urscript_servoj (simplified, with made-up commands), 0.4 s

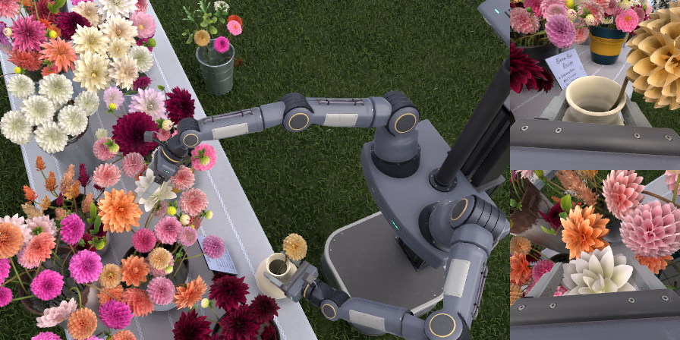R joints 10 73 -4 13 3 44 5, 854 -328 308, 74 8 -66, -24 -90 -38, 98. L joints 38 75 41 92 56 22 30, 581 22 168, 42 -87 -25, -90 -44 0, 73. Torso joints 592. Camera 841 488 1608, -20 -48 -86, -91 41 -1
right: servoj([0.1670, 1.2694, -0.0725, 0.2354, 0.0570, 0.7760, 0.0794])
right: rq_move(29)
left: servoj([0.6617, 1.3155, 0.7223, 1.6060, 0.9719, 0.3871, 0.5236])
left: rq_move(87)
set_torso([0.592])

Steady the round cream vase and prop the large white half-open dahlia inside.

right: servoj([0.1532, 1.2652, -0.0956, 0.1654, 0.0438, 0.8521, 0.1526])
right: rq_move(36)
left: rq_move(94)
